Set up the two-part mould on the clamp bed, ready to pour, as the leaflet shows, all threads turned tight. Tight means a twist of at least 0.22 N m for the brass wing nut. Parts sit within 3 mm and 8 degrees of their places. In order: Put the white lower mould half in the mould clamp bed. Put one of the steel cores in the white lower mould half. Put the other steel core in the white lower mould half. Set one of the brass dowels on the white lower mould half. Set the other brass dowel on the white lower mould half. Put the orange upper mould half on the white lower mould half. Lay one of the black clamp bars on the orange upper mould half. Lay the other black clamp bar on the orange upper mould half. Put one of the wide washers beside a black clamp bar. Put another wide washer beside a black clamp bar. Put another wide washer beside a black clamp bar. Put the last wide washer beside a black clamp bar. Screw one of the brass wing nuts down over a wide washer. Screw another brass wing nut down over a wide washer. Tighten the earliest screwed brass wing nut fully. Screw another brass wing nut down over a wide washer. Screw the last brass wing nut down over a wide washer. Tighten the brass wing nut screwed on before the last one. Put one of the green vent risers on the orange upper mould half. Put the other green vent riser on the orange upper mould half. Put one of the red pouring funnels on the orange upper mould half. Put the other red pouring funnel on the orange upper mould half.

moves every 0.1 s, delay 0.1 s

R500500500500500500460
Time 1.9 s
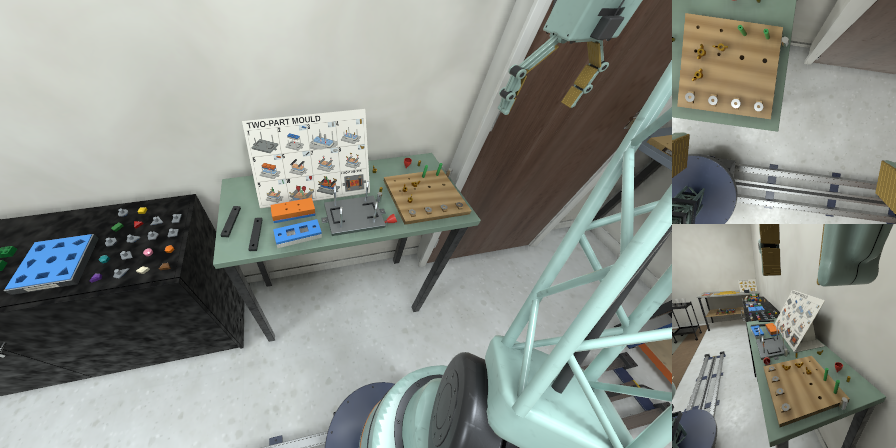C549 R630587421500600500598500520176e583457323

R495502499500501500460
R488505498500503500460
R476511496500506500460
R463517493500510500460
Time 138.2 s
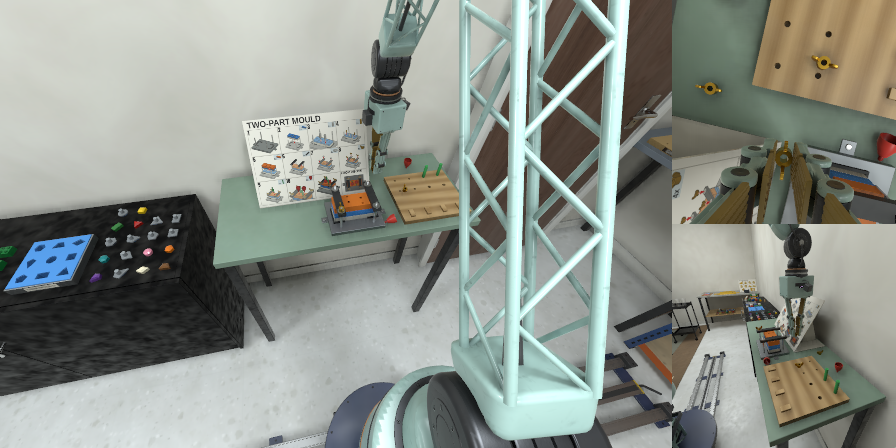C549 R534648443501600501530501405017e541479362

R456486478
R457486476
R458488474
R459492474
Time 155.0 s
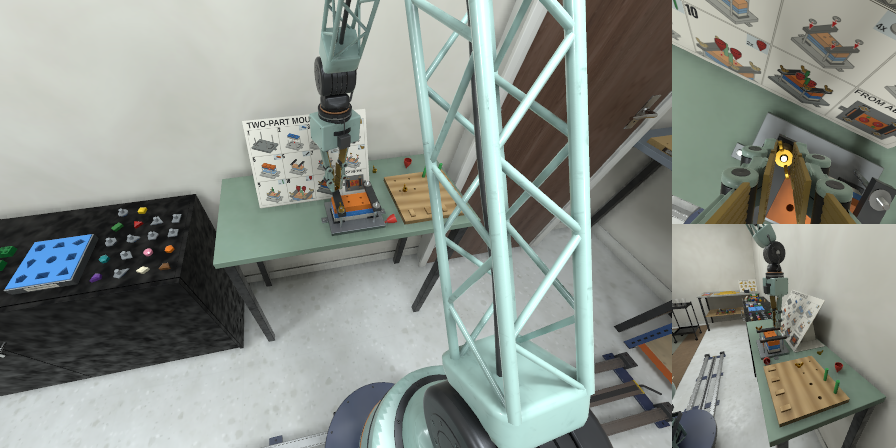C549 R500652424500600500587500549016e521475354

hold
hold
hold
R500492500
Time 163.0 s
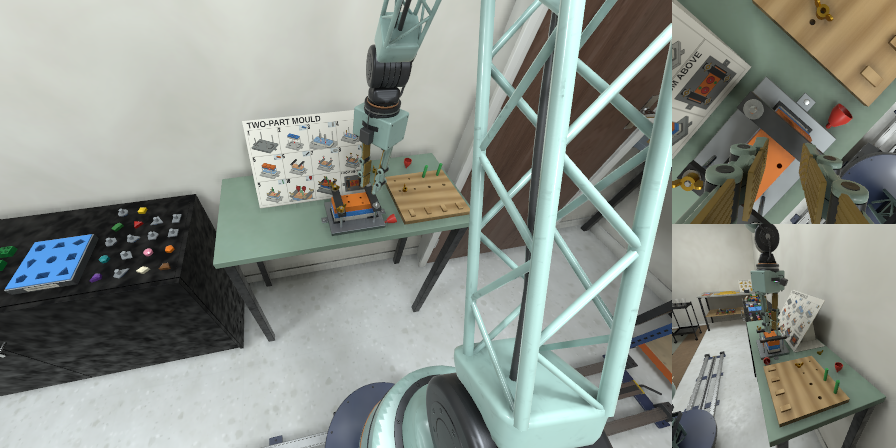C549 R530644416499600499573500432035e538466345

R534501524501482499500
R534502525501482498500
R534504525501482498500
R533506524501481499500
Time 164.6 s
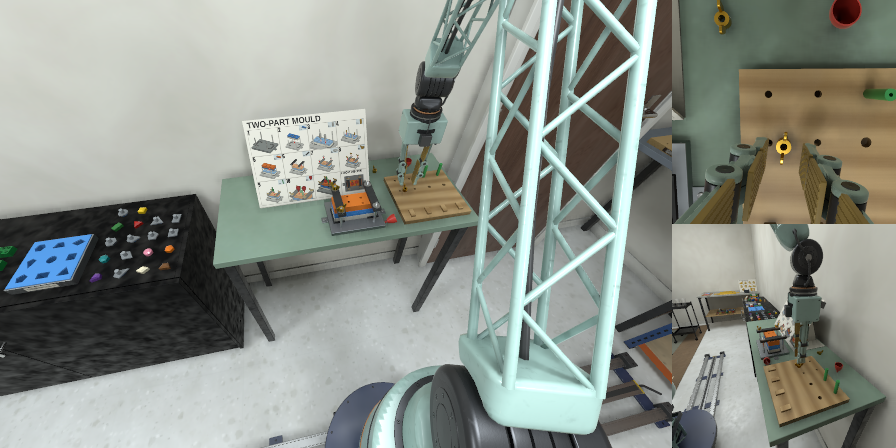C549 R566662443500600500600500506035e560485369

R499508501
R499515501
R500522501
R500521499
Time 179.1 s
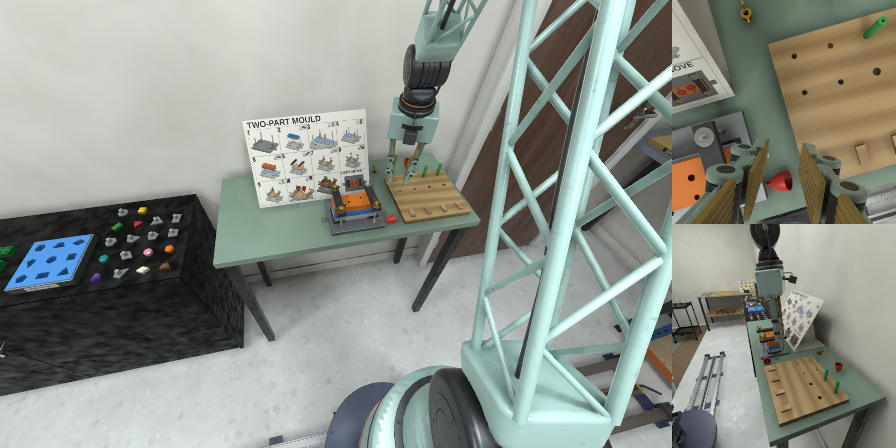C549 R554643426501599511598501482034e550465344

R514500547507484498500
R501500549508484499500
R490500550508483499500
R480500550508483500500
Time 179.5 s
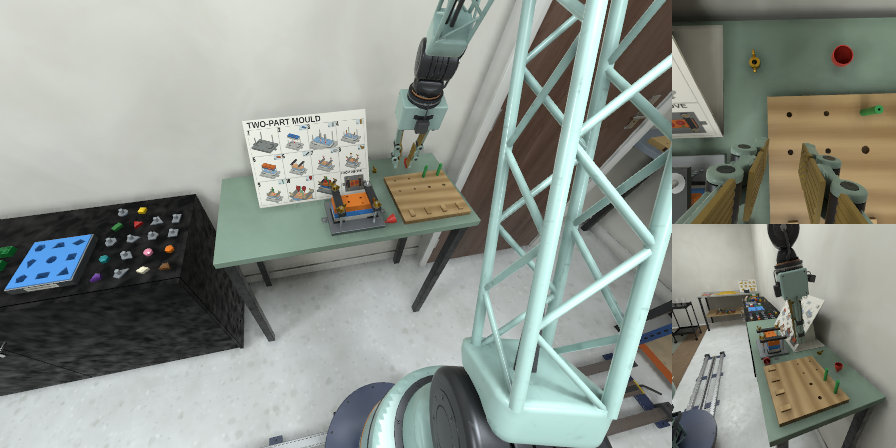C549 R558644446498598519600501507034e555470352

R474502548508483501500
R472506546509482501500
R472512544509482502500
R476521536508484503500
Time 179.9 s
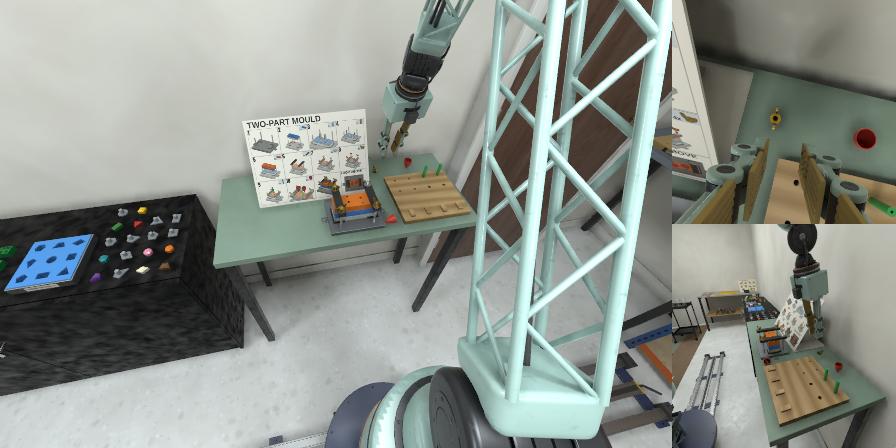C549 R548645466492596526595499533034e553477361

R483529525507486503500
R490533513505491503500
R495531505
R498522501502499502500
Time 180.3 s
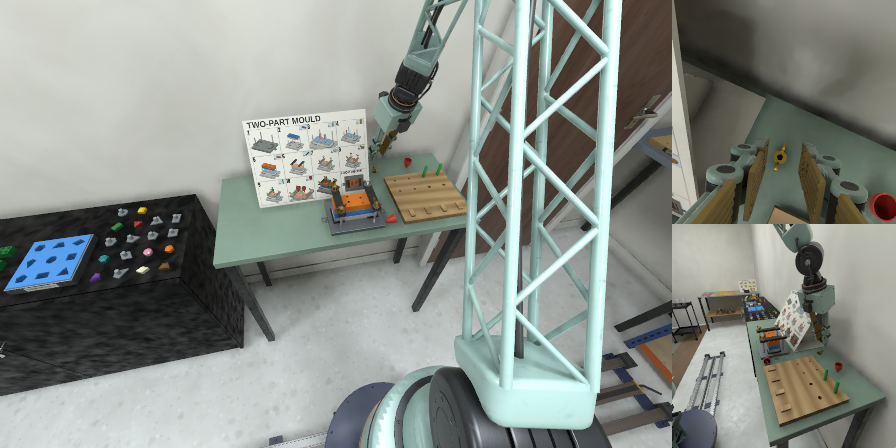C549 R542658475484594529588500548034e553488372

R499512500
R500505500
hold
hold
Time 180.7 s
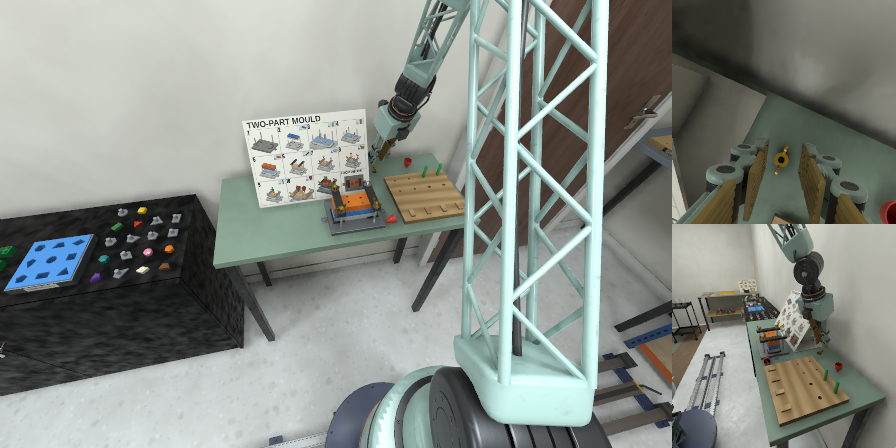C549 R542663475483594531587500548034e554491375

hold
R499505500500498500500
R499510500500496500500
R500518501500494500500
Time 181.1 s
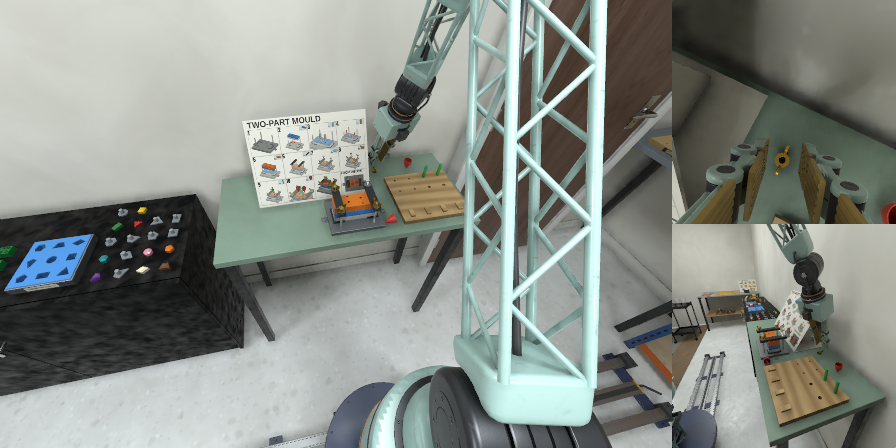C549 R541664475482594530586500550034e554492376

R500522501500492500500
R500522501
R500518500
R500510500501500500500
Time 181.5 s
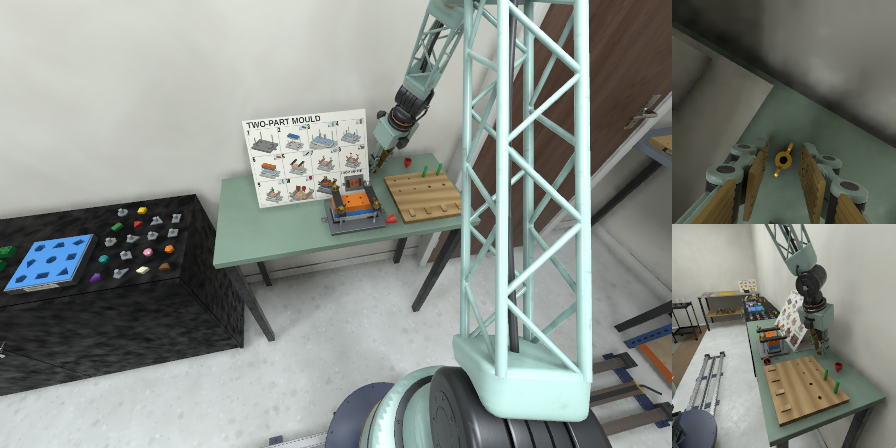C549 R541673475480594528582500557034e555498381

R501505500
hold
hold
hold
R499500500500500500475
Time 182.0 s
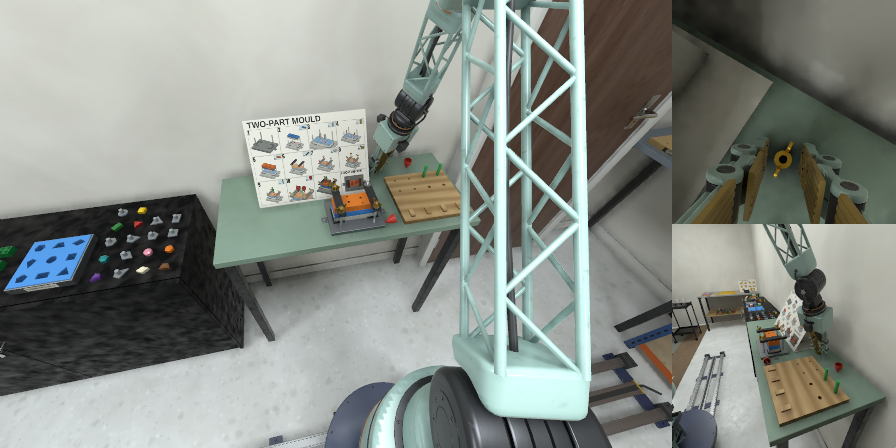C549 R541675475480594529582500557034e555500382

hold
hold
hold
hold
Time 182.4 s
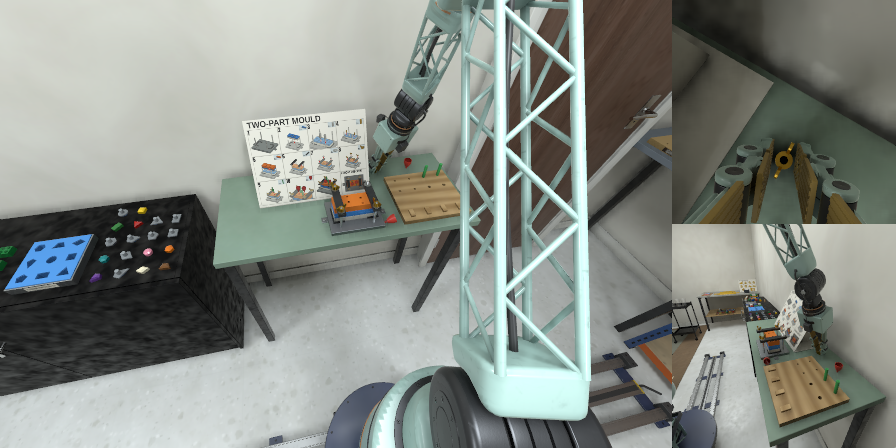C549 R541675475480594529582500557017e555500382

hold
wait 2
R501493499500500500504
R502484497
R506472487500498500500
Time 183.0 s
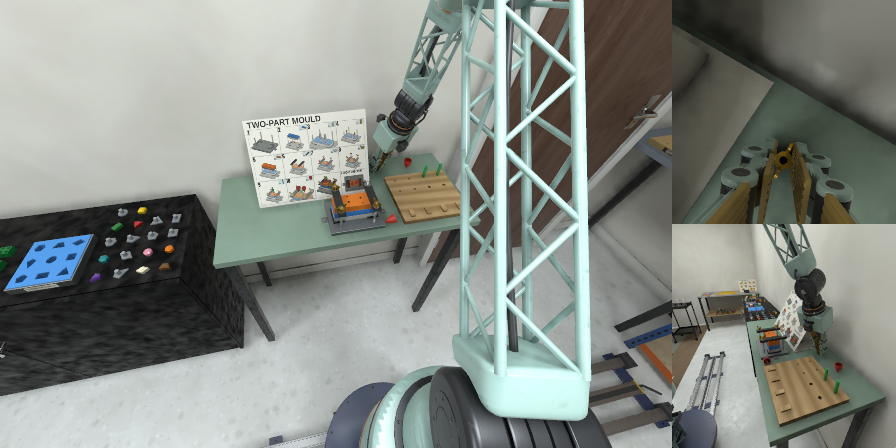C549 R541674475480593529582500557016e555499381

R510467477
R515467466499497500500
R516472461498497500500
R514475457498497500500
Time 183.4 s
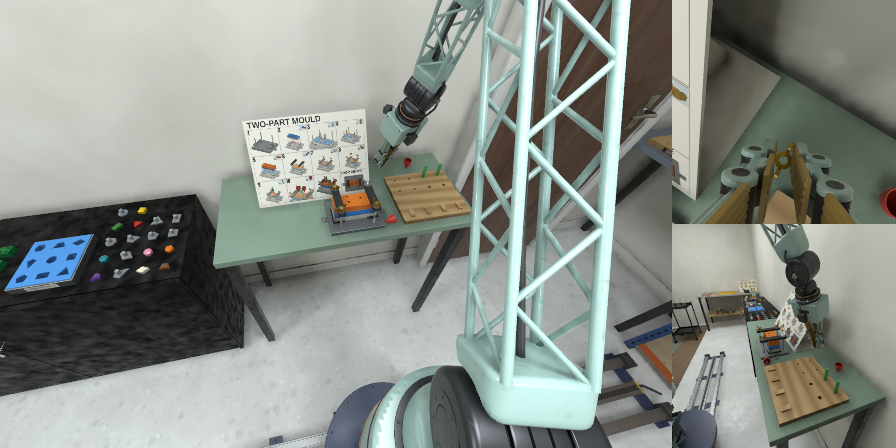C549 R546661466480593530581498559016e558487371

R508475455498497500500
R496474456498497500500
R484474459498496500500
R473476464497496500500
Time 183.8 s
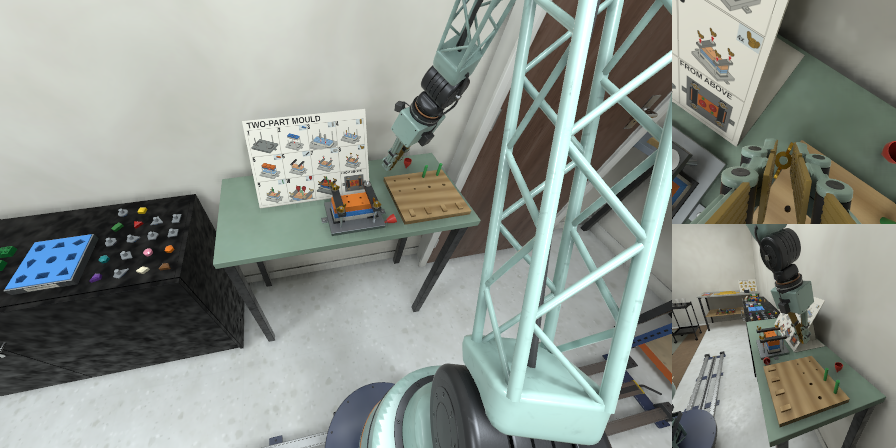C549 R549650448478593530578498562016e560474356

R466479468497497500500
R462485472498497500500
R464492476499497501500
R475506484499497501500
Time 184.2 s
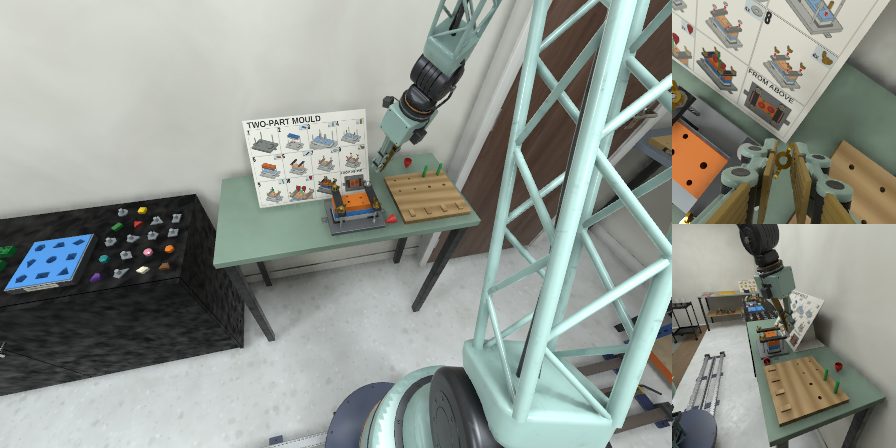C549 R536640433478594528576498565016e552464343

R488517492
R496518498
R499512500
R500505499
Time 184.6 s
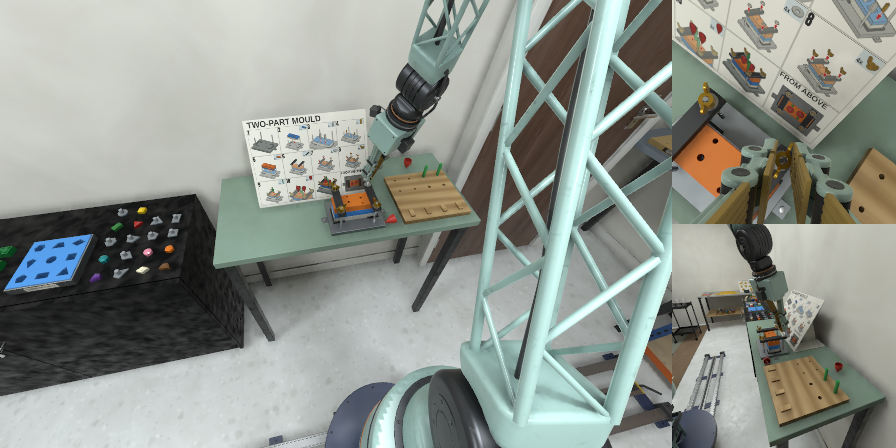C549 R529645429477594526574499567016e549465344

hold
hold
hold
hold
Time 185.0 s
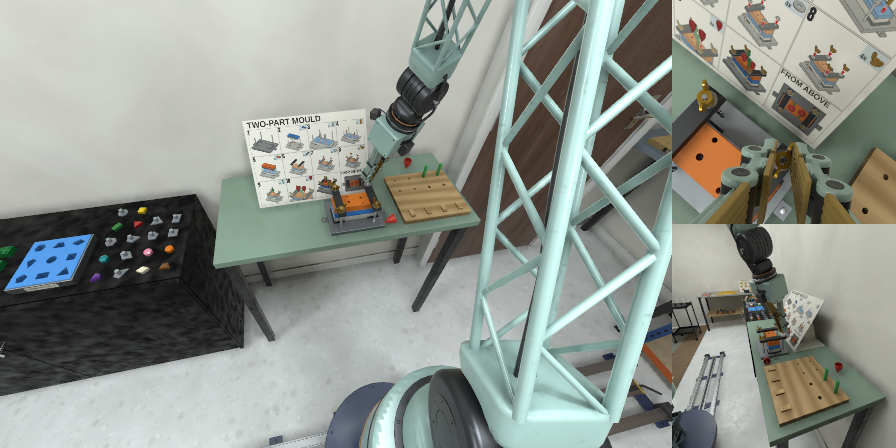C549 R529646429477594527574499567016e549466346

hold
R500501500
hold
R499502500
R499504500
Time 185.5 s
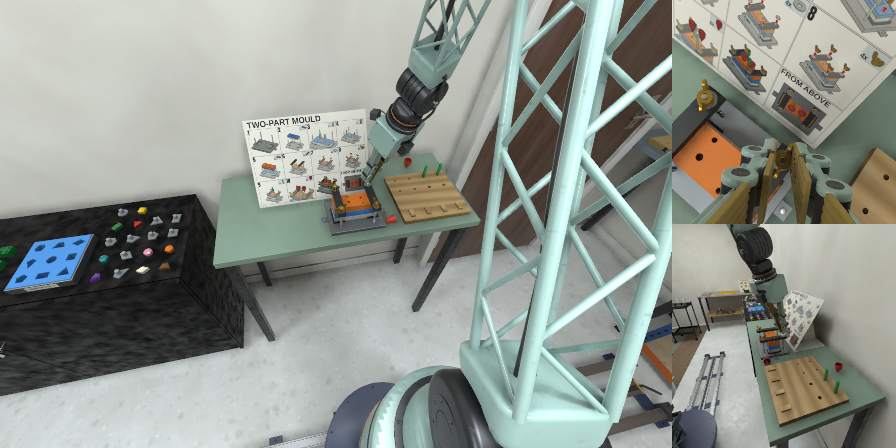C549 R529647429477594526574499567016e549466346

R500505501
R501504500
R500498500
hold
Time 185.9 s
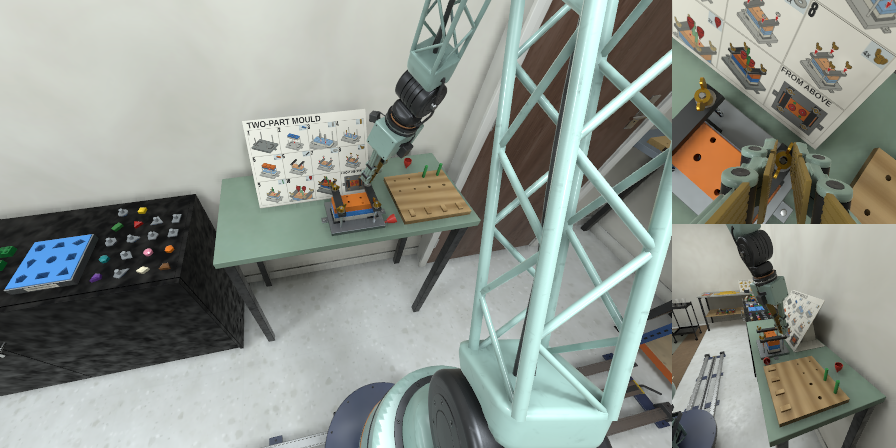C549 R529649429477594526574499567016e549467348

hold
hold
hold
R500500500
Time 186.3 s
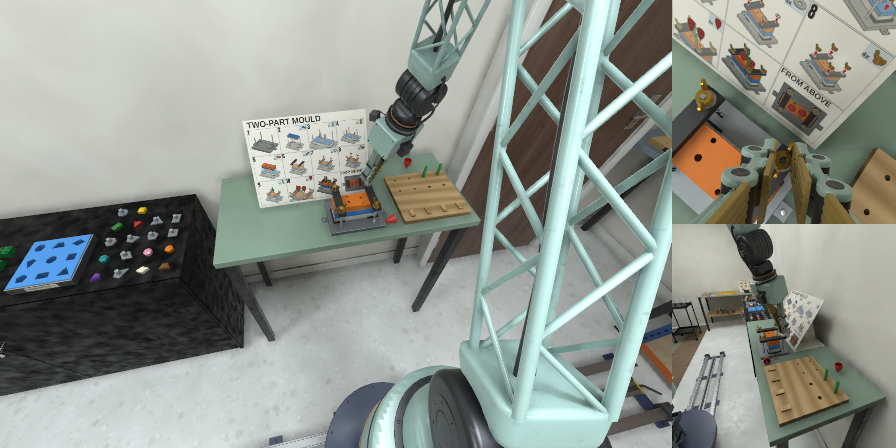C549 R529648429477594526574499567016e549466347

hold
R501499499
hold
R500502500
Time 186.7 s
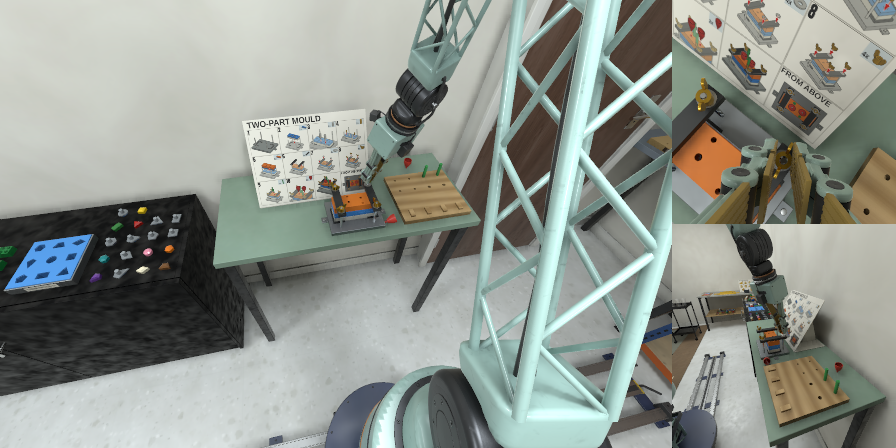C549 R529647429477594526574499567016e549466347

R500505500
R500505500
R500504500
R500505500
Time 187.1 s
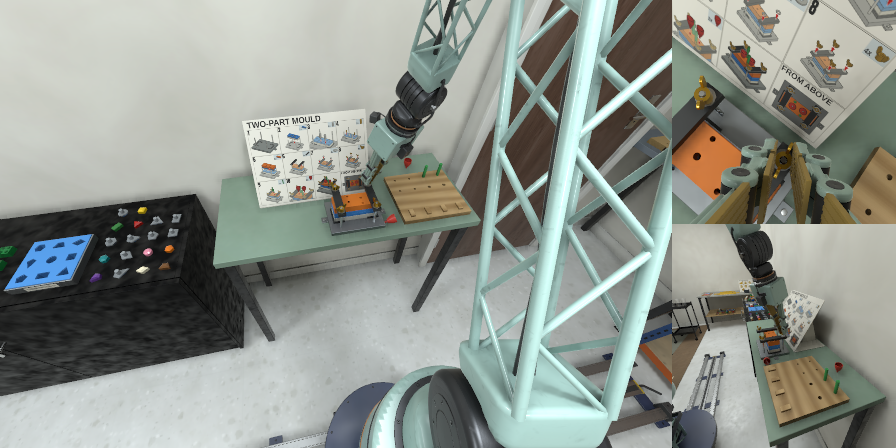C549 R529649429477594526574499567016e549467348

R500505500
R500500500
hold
hold
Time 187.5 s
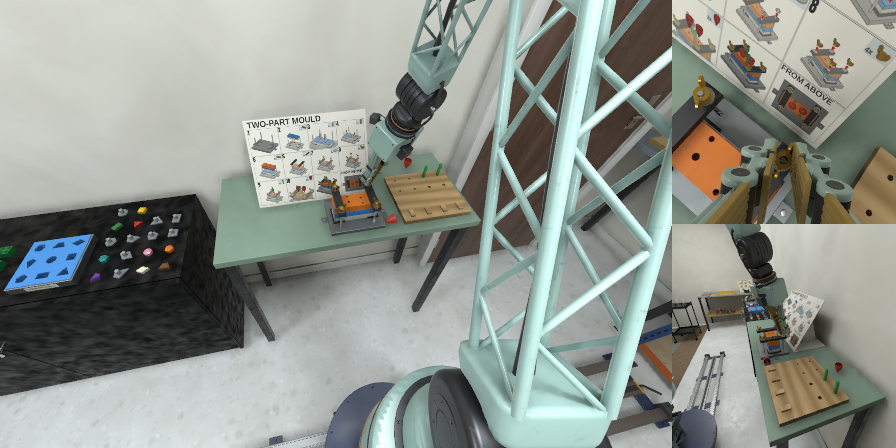C549 R529650429477594526574500567016e549467348

hold
hold
hold
R500500500500500500510
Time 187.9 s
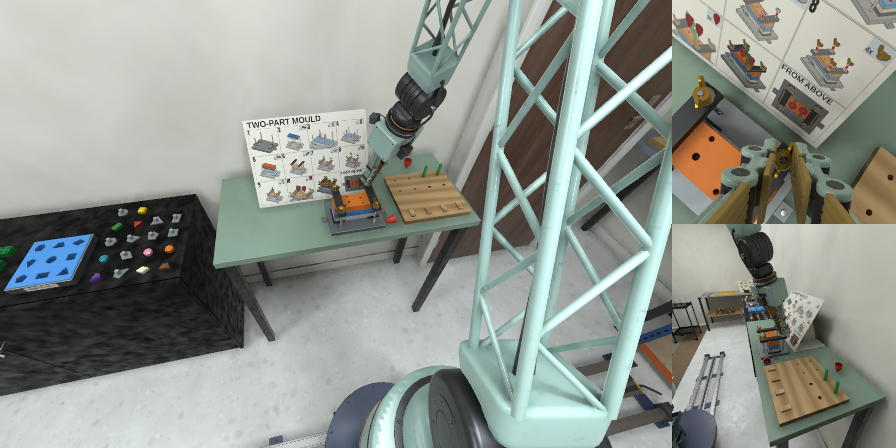C549 R529650429477594526574499567016e549468348

R500499500500500500500
R500494500
R500490499
R500493499
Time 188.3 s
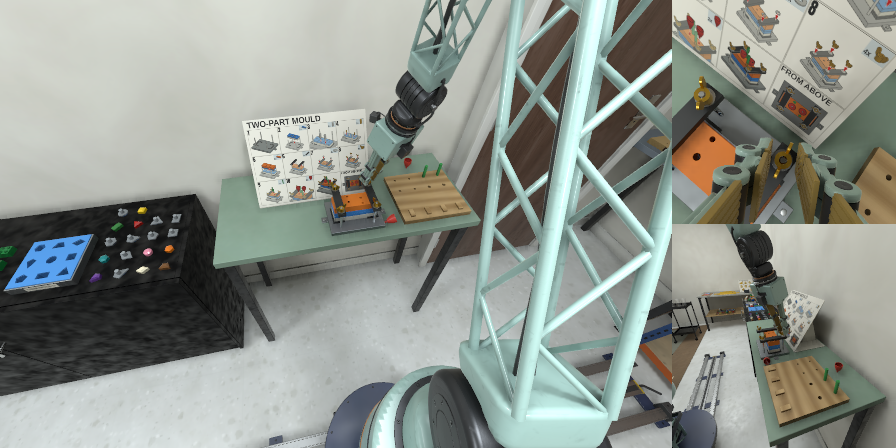C549 R529648429477594526574499567026e549467348

R500498500
hold
hold
hold
hold
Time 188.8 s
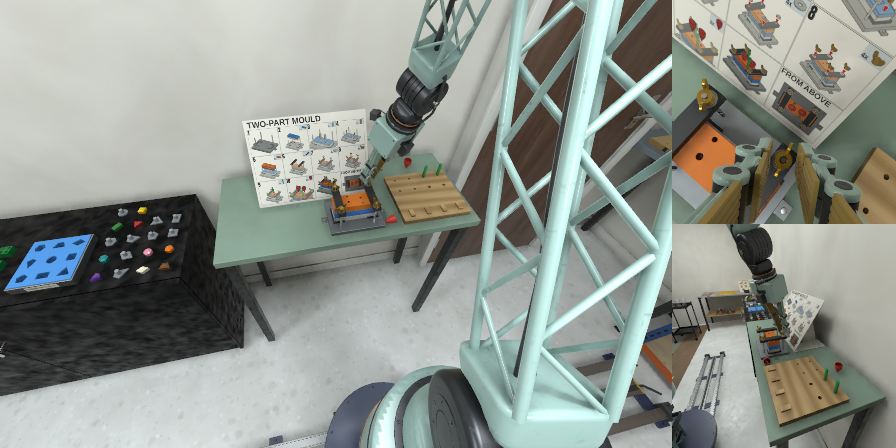C549 R529647429477594526574499567026e549466346

R500496500
R500493500
R498494500497500499500
R497497502495500496500
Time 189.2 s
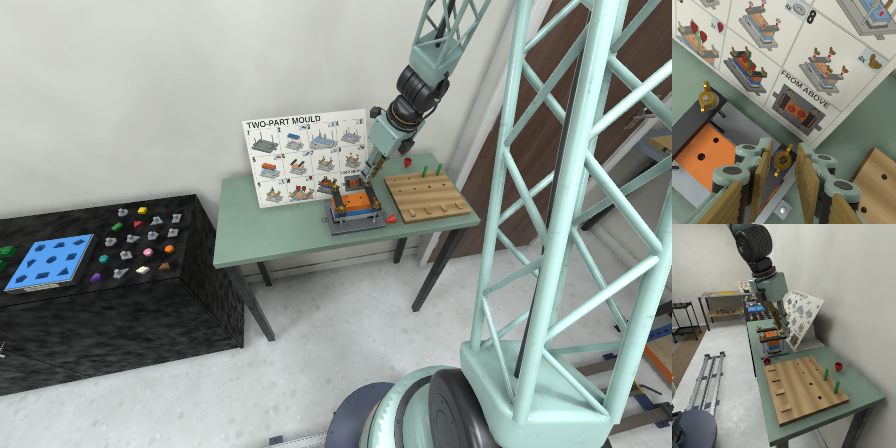C549 R529645429477594526574500567026e549465345

R497499503494500495500
R498499502494500495500
R500500502493500493500
R500500501491500491500
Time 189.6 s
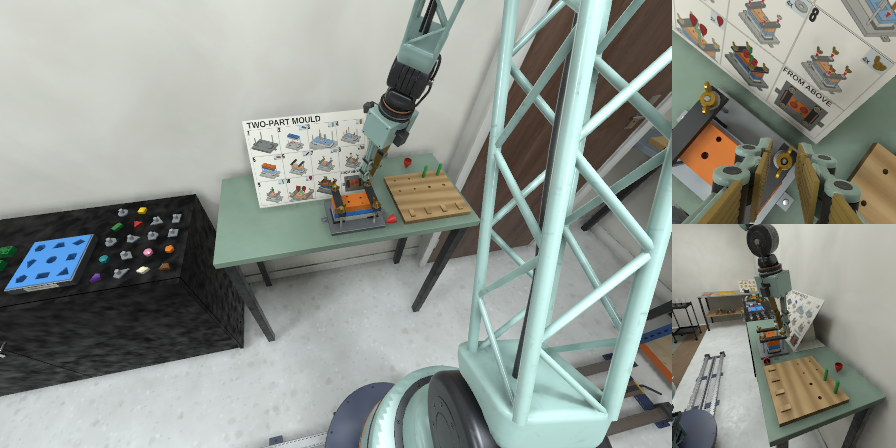C549 R528644429483597517574501567026e545466346

R500500500490500490500
R501500500489500490500
R498501499491500491474
R491502496495500495500
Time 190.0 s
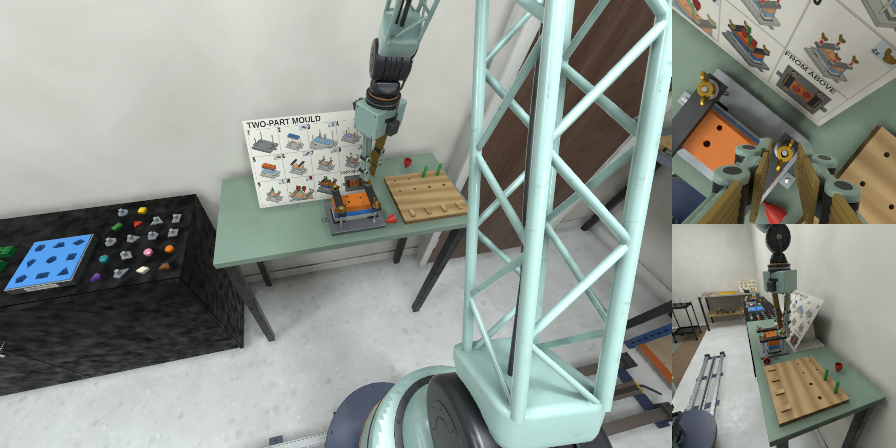C549 R528644429497600503574501567026e540469350

R486504493
R486507493
R489509494
R495509497500500500500
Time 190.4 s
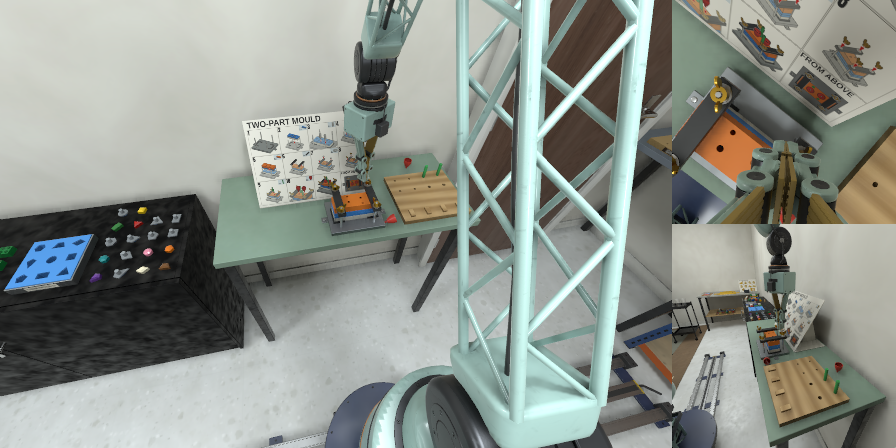C549 R523646427500600500574500567000e535471352

R499507504
R500504516500499500500
R503501522500497500500
R511500521500497500500
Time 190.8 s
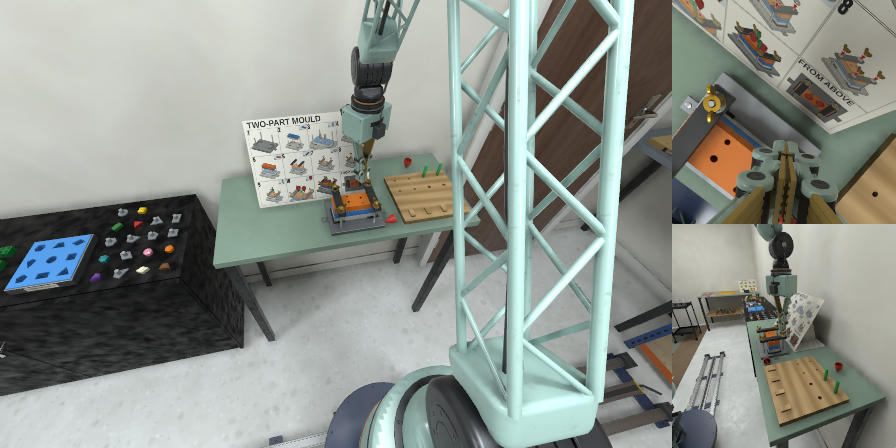C549 R522649431500600500573500568000e534473355

R519500514500498501500
R525501508501498501500
R524500495501497500500
R520499485502497499500
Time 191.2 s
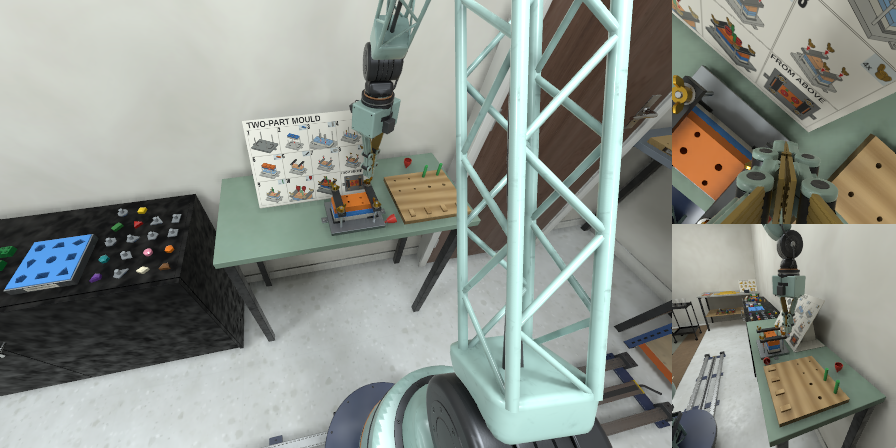C549 R530649435499600499571501571000e538476359

R513500478501498499500
R502500475500498499500
R492500477499497499500
R483500482499497499500
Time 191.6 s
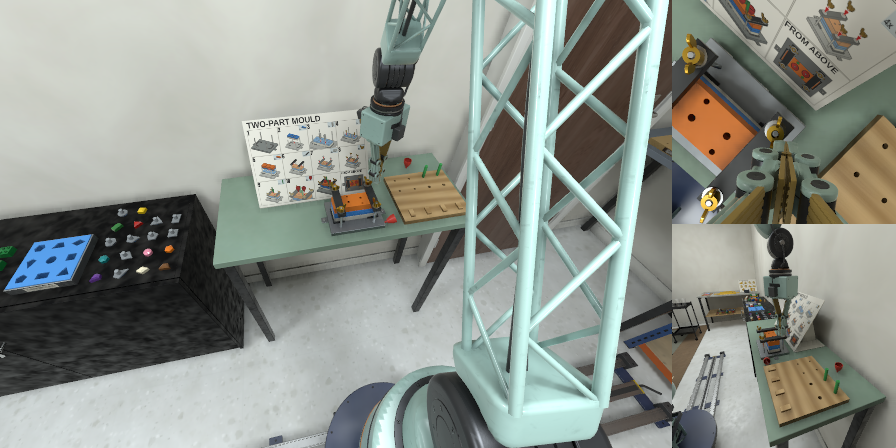C549 R533649427500600501568499573000e541472354

R477501488
R474501501499498500500
R478500511499497500500
R485500520499497501500
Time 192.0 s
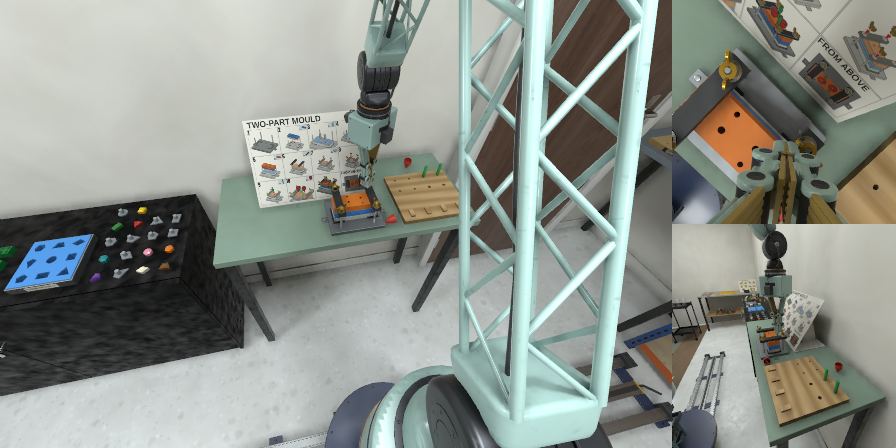C549 R524649424501600501565499576000e535471352

R495501524499497501500
R505501524500497501500
R513500520501498501500
R521500515502498501500
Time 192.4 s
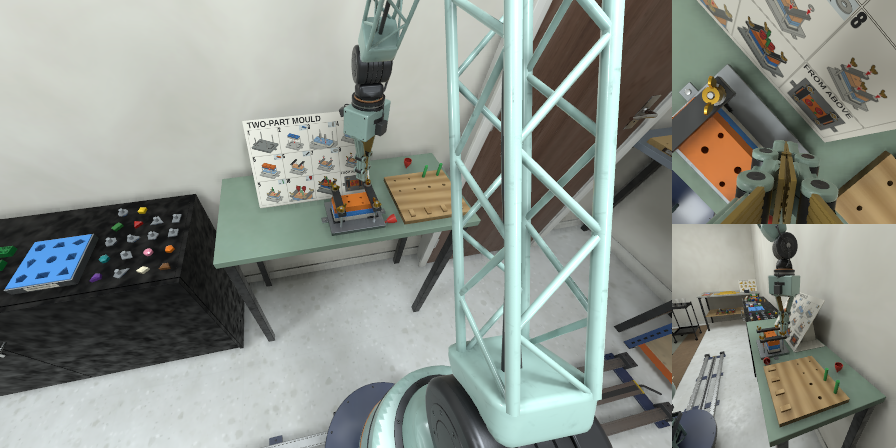C549 R523649433500600499562501578000e534475357

R525501503502497500500
R523500491501497500500
R519500483501498499500
R510499477501498499500
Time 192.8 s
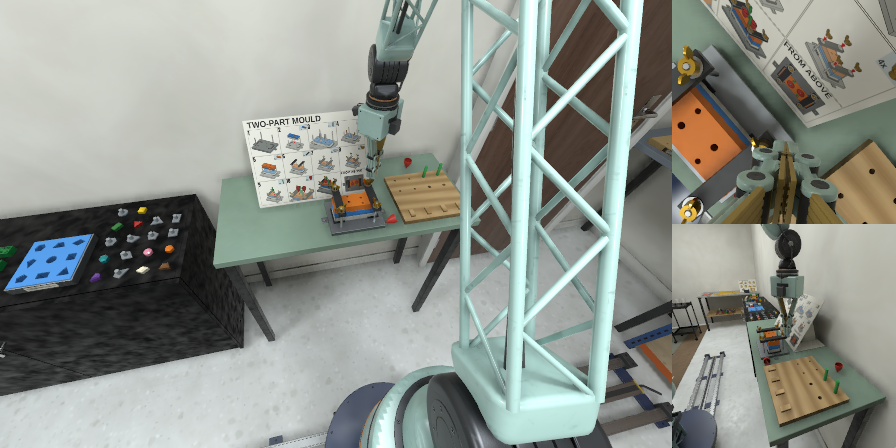C549 R533649433499600500559501581000e540475358

R499499475500497499500
R489500478499497499500
R481501483498498499500
R475501490498497500500
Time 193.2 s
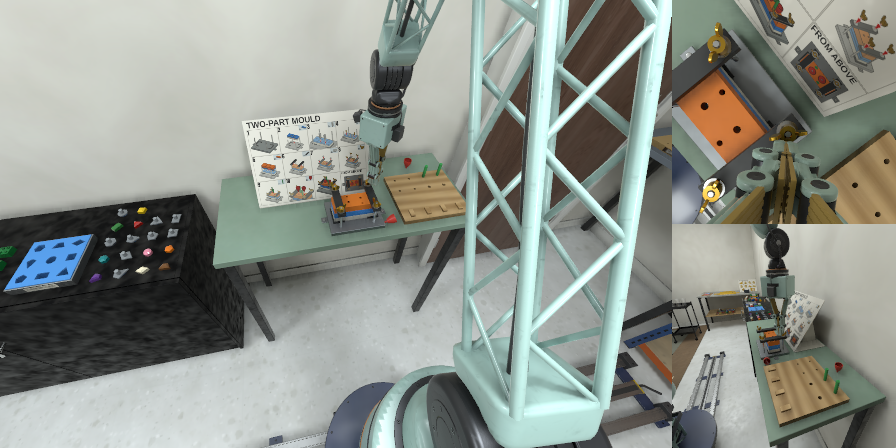C549 R531649424500600501556499583000e540471352

R476501504498497500500
R479501514498497500500
R487501522499498500500
R498500524500498501500
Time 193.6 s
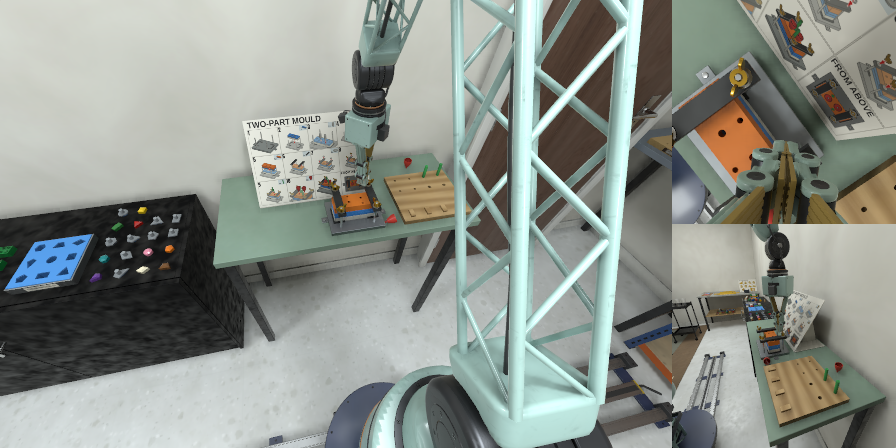C549 R522650427501600500553500585000e534472353

R508500523500497501500
R517500520501497501500
R522501511501497501500
R525499498
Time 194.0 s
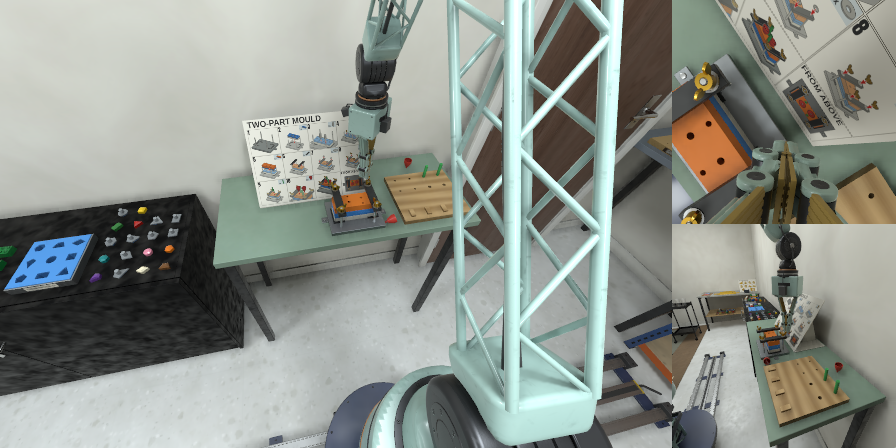C549 R526650435500600499550501587000e536476358

R522500489502498500500
R517500480501497500500
R506499476
R495501476500498499500
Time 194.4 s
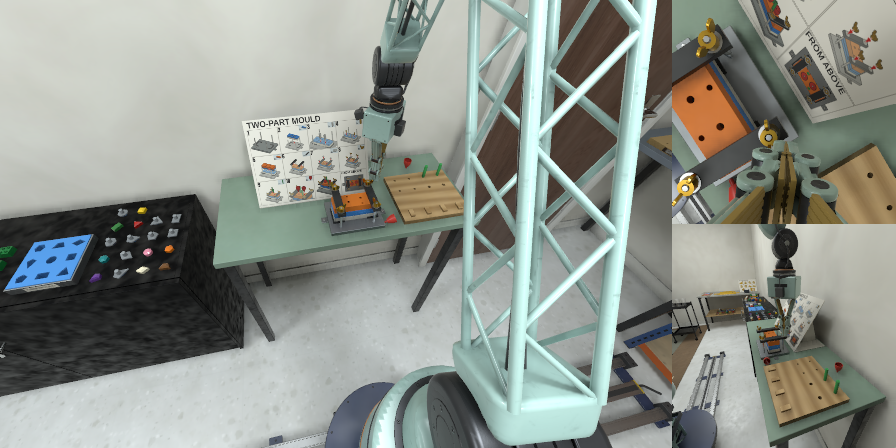C549 R534649430499600500547500588000e541474356

R486501479499497499500
R479501482498497499500
R475500496498497499500
R476500507498497500500
